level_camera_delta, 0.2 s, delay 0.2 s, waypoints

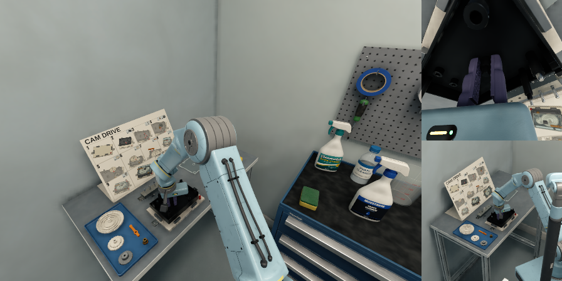R -169 645 535, 0 100 0, -96 0 -26, 15. Base. Camera 683, 0 53 85, 100 0 0

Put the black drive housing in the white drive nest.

R500511500500499500485 B500500500
